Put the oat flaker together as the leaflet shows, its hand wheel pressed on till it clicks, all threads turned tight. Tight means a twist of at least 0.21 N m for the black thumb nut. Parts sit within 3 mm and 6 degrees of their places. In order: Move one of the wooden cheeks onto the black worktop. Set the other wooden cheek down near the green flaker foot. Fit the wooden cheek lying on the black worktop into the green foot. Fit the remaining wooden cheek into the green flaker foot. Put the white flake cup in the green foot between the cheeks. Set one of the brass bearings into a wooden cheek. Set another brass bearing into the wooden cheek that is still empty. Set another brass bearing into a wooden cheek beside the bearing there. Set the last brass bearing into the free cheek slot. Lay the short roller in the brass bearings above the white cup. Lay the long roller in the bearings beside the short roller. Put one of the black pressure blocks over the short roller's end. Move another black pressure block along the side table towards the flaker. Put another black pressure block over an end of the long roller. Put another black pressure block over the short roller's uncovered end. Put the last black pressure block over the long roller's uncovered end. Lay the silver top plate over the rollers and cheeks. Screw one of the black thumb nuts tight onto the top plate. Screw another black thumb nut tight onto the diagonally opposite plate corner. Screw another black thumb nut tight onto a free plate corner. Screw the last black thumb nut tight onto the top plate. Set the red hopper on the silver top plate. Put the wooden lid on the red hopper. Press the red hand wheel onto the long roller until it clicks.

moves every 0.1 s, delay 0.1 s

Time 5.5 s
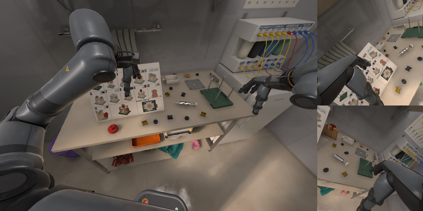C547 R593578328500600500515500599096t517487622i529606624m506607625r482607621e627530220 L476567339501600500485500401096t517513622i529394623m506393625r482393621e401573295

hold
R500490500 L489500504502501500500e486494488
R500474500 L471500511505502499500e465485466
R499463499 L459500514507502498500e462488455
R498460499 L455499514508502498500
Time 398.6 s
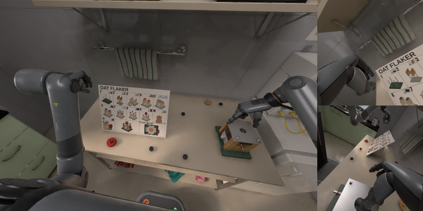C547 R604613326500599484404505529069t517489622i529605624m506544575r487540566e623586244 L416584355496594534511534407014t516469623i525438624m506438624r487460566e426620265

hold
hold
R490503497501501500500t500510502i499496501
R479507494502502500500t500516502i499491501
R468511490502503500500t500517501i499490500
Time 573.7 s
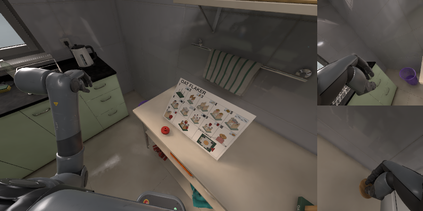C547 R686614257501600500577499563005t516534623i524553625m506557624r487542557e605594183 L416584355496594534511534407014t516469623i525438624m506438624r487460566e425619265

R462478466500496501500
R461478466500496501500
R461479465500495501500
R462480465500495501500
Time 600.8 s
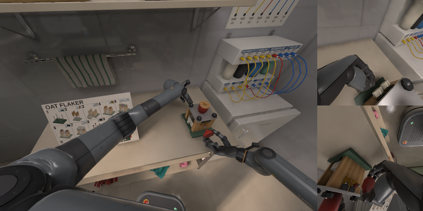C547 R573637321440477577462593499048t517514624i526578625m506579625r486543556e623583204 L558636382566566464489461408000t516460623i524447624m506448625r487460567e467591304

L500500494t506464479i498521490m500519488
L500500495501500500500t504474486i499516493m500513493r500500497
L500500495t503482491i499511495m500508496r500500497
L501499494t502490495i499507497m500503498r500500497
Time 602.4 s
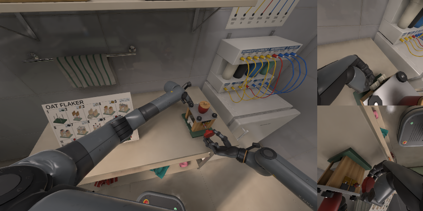C547 R573637322440477577462593498048t518514624i526578625m506579625r486543556e623583206 L559635378566566465489462408000t516454618i524448624m506452622r486457556e464595303

R500500508 Lt500497497i500503500m500500501r500499498
R500500503 Lt499504500i500498501m500496503r500499498
Rt504545484 Lt499508502i500496502m500494504r500499499
Lt499512503i500494502m500493504r501503512
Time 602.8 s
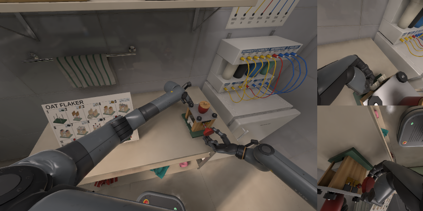C547 R573637325439478576463593497048t518514624i526578625m506579625r486543556e623584208 L559636378566566465489462408000t516458618i524447625m506450624r486456554e464595303

Lt499512503i500497502
Lt499510503i500501500m500499500
R498499498 Lt500509503
R497498497 L501499497t500508503i500503499m500502499r500500501
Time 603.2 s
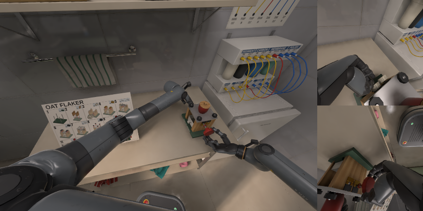C547 R573637324439478576463593497048t518514624i526578625m506579625r486543556e624584207 L559636379566566465490462408001t516462619i524444626m506445627r487460566e464594303

Lt500511503i500503499m500502499
Lt502494498i499511495m500510494r500500498
Lt504479490i499518491m500517489r500500497
Lt505470484i498520489m500519488r500500497
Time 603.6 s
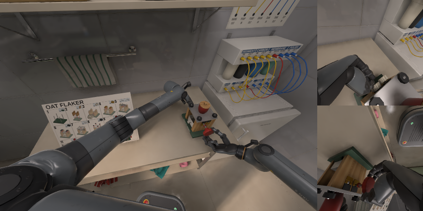C547 R573637324439478576463593497048t518514624i526578625m506579625r486543556e624584207 L559636379566566465489462408000t517461619i524451624m506451623r487459566e464594303

Lt504477488i499515492m500512493r500500497
Lt503485493i499511495m500507496r500500497
R500500501 Lt502492496i499507497m500503498r500500497
R500500502 Lt500499499i500503499m500500501r500500497
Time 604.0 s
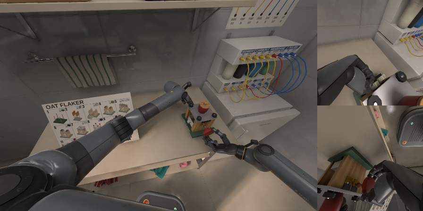C547 R573637324439478576463593497048t518514624i526578625m506579625r486543556e624584208 L559636378566566465489462408000t517458618i524451624m506454621r487459562e464595303

R499500503 Lt499507501i500499500m500496502r500500497
R499500504 Lt499511503i500497502m500495503
R500499505 Lr500499498
R500499499 L500499499t500502501i500503499m500501500r500499500
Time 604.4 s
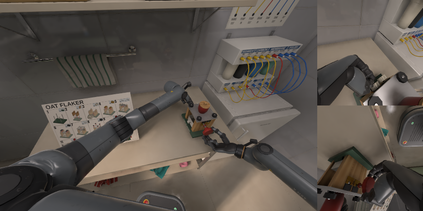C547 R573637325439478576463593497048t517514624i526577625m506579625r486543556e624584209 L559636379566566465490462408000t517460618i524447625m506450624r487459558e464594303

Lt502486494i499514493m500511493r500499501
Lt504472485i498520489m500518488r500499501
L500500499t504472484r500499499
Lt504475485m500513491
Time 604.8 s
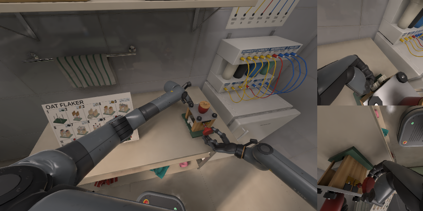C547 R573637325439478576463593497048t517514624i526578625m506579625r486543556e624584208 L559635379566566465489462408000t516457618i524452623m506454622r487458559e464594303

Lt504477485i499516491m500512491
Lt503480487i499514492m500511492r500499498
R500501501 Lt502486492i499510495m500507496r500499498
R501502502499499499500 Lt501493495i500506497m500504498r500499498
R502501502 Lt500500499i500502500m500500501r500499498
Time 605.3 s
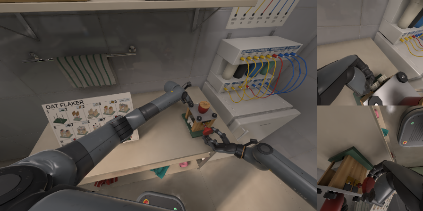C547 R573637326439478576463593497048t517514624i526577625m506579625r486543556e624584209 L559635379566566465489462408000t516457617i524451623m506454621r486457556e464594303

R502500501 Lt499507501i500498501m500497502r500499498
R501499501 Lt498513504i500495503m500493504r500499498
R500498500 Lm500494503r500501501
R500497500 Lt500497500i500505498m500503498r500502504
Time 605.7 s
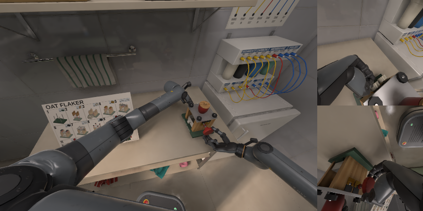C547 R573637326438479576463593496048t517514624i526578625m506579625r486543556e624584209 L559636379566566465490462408000t516462618i524447625m506449625r486456554e464594303

R499497499 Lt503480491i499516492m500514491
R498498499 Lt505470484i498521488m500519487r500500502
R497500499 Lt504475487i499515492m500513491r500499499
Lt503483492i499510495m500509495r500499498
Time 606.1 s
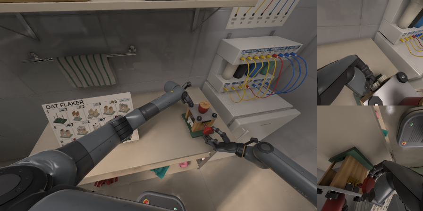C547 R573637326438479576464593496048t517514624i526578625m506579625r486543556e624584210 L559635379566566465489462408000t516457617i524453623m506453622r487458558e464594303

R499501500 Lt502491495i500506497m500505497r500499498
R500501500 Lt501498498i500502499m500502499r500499498
R501501499 Lt500505501i500499501m500499501r500499498
R501500500 Lt499512504i500495503m500495504r500499498
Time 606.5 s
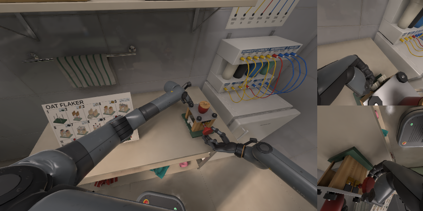C547 R573637326438479576463593496048t517514624i526578625m506579625r486543556e624584209 L559636379566566465489462408000t516458617i524451623m506453622r486456555e464594303

R501499500 Lt499512503m500495503r500500501
R500499500 Lt499505502i500501500m500499501r500501503
Lt501488495i499512494m500509494r500502504
Lt504473487i498520489m500517488
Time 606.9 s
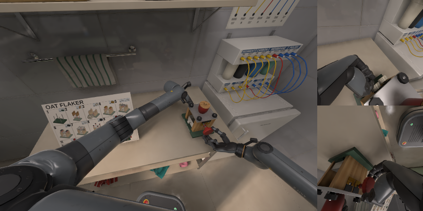C547 R573637326438479576463593496048t517514624i526578625m506579625r486543556e624584209 L559636379566566465490462408000t516463618i524448625m506449625r486457557e464594303

Lt505471485i499518490m500516489r500500501
Lt504479490i499512494m500511493r500499498
R500500501 Lt502487494i499508496m500507496
R499500502 Lt501495497i500505498m500504498r500499498
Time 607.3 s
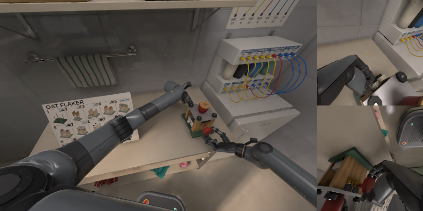C547 R573637326438479576463593496048t517514624i526578625m506579625r486543556e624584209 L559636379566566465489462408000t516457617i524452623m506453622r486457557e464594303

R499499503 Lt500502500i500501500m500501500r500499498
R499499504 Lt499509502i500497502m500497502r500499498
R499500505 Lt499512503i500495502m500495503
R498500506 Lr500501502
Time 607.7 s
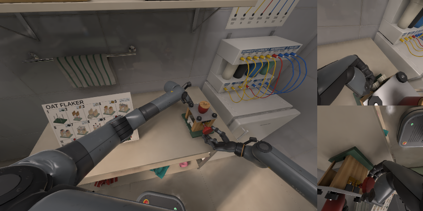C547 R573637327438479576463593496048t517514624i526578625m506579625r486543556e624585211 L559636379566566465490462408000t516460617i524449625m506451624r486456555e464594303

R498500505 Lt501496499i499507497m500504497r500502504
R499499504 Lt503479491i499514492m500514491
R500499498 L500499499t505470484i499517489m500518487r500500501
Lt505473485i499516490m500514490r500499499
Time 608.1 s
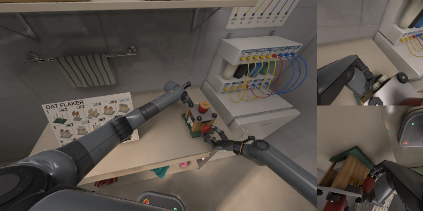C547 R572637329438479576463593496048t517514624i526578625m506579625r486543556e624585212 L559635379566566465489462408000t516458617i523453624m506453622r487458559e464594303

Lt504476486i499515492m500513491
Li499514492
Lt504478485i499514492r500500499
hold
R500500501 Lt502484489i499510495m500510494r500499498
R500500502 L500500498t501490494i499506498m500506497r500499498
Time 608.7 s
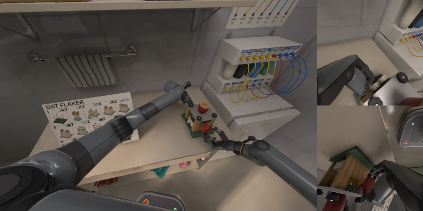C547 R572637329438479576463593496048t517514624i526578625m506579625r486543556e624585212 L559635379566566465489462408000t516457616i524453623m506453622r486457557e465594303

R500499503 L500500497t500497497i500502500m500503499r500499498
R499499503 L501500496t499503500i500498502m500499502r500499498
R499500503 L501499496t499510502i500495502m500495503r500499498
R499499504 L502499494t498511503i500495502r500499500
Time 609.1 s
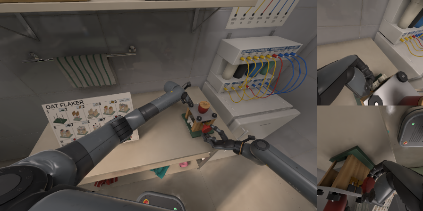C547 R572637329438479576463593496048t516514624i526577625m506579625r486543556e624585212 L558636378566567465490462408000t516458615i524450625m506452623r486456555e464595303

R498499505 L503500494t500497498i499506497m500505497r500501503e495500501
L503500494t502484491i499514492m500515490
Rt508546484m500478494 Lt503481489i499516491m500517489
L503501496t503483489m500516489
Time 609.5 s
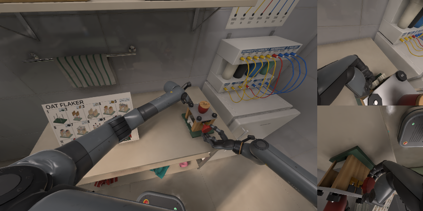C547 R572637330438479576463593496048t515514623i526577624m506579625r486543556e624585213 L558635378566566465490462408000t516454613i524451624m506450624r486457557e462595304

Lt503484492i499517492m500518489
Lt503488496i499516493m500516490
Lt502492499i499515494m500514492
R499498504 L503501496t502495501i499513495m500513493
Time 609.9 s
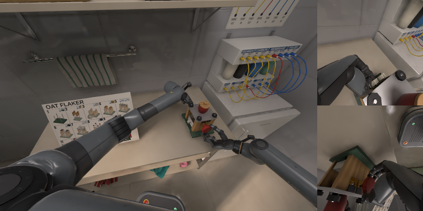C547 R572637330438479576464593496048t516514623i526577624m506579625r486543556e624585213 L559635378566567465490462408000t516452613i524449625m506450625r486457557e462595303

R499498506 L503501494t502499502i499512495m500511494r500501501
R498498508 L504502491t501503504i499511496m500509495r500501502e495501500
R497498510 L506502489t501507505i499509497m500507496r500501503e494500501
R497498511t506546484i498477494m500477492 L507502488t500512507i499508497m500506497e495501500
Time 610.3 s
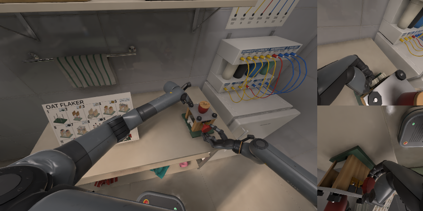C547 R572637331438479575464593496048t515513623i526576624m506579624r486543556e624586214 L558635377566567466490463408000t517450615i524446626m506448626r487459559e460595304

R497498510 L508503488t500514507i499509497m500506497r500501503
Lt500514507m500507497
Lt500513507r500500502
Lt501512506i499508497m500506496
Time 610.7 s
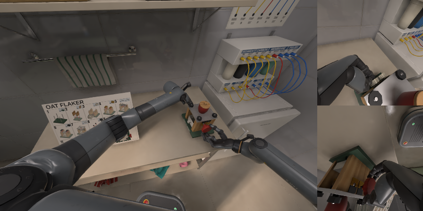C547 R572638331438480575464593495047t511512623i526574624m506577623r486543556e624586214 L558634377566567466490463408000t516449616i524444626m506446627r487459562e459594304

Lt501511505m500507495
Lt501510505i499510496m500508495
R497497508 L508503491t501509505i499511496m500509495
R498496505 L506503498t501508505i499511496
R498496503 L505504503t501507504i499512496m500510495
Lt501504503i499511496
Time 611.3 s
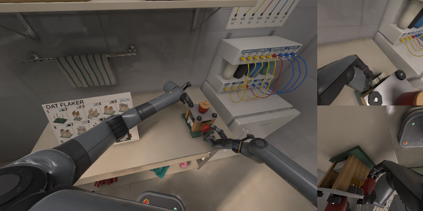C547 R572637331438479576464593495047t512512623i526574624m506578623r486543556e624586214 L558635378566566465490462408000t516452618i524446626m506447626r487459563e461593305

R499498504 Lt502501501i499510495m500508495r500500499
Rt508547485i498480495m500479494 Lt502499500i499510495m500508495
Lt502502501i499509496m500507496r500500497
R500500500500500500500 L500500500t500511504i500504499m500503499
